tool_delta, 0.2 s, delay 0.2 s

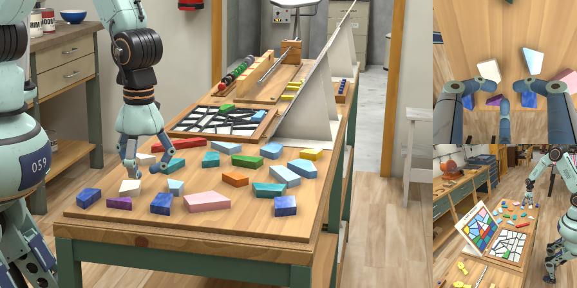R -148 458 1258, 0 100 1, 73 0 -69, 30, tips 0 -23 133, 20 12 133, -20 11 133. Base. Camera 519, 0 30 95, 100 0 0

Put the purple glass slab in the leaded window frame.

R444519512499499531501t500499500i500500500m500500500
